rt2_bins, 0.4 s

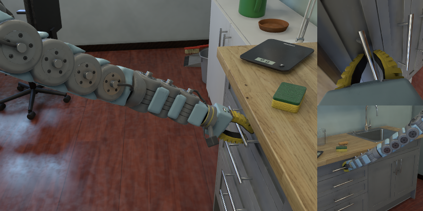R 464 -647 26, 3 -87 -49, -1 49 -87, 19. Base. Camera -261 -378 601, 84 -1 -54, -3 -100 -3

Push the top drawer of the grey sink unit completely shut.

0 127 137 128 128 127 126 123 128 128 128
